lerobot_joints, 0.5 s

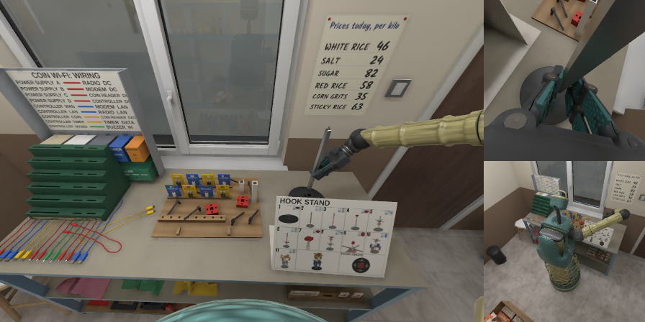R joints 126 48 24 91 -14 -56 -108, 750 -341 198, -9 62 -78, 99 16 2, 16. Torso joints 658. Base. Camera 136 -1 772, 77 1 -63, 1 -100 0
{"j1.pos": 125.5, "j2.pos": 47.6, "j3.pos": 23.8, "j4.pos": 91.3, "j5.pos": -14.3, "j6.pos": -55.7, "j7.pos": -107.5, "grip.pos": 14, "t1.pos": 657.9, "forward.pos": 0.0, "left.pos": 0.0, "turn_left.pos": 0.0}

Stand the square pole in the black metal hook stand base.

{"j1.pos": 121.2, "j2.pos": 47.7, "j3.pos": 25.5, "j4.pos": 88.4, "j5.pos": -14.0, "j6.pos": -57.6, "j7.pos": -111.6, "grip.pos": 0, "t1.pos": 658.0, "forward.pos": 0.0, "left.pos": 0.0, "turn_left.pos": 0.0}
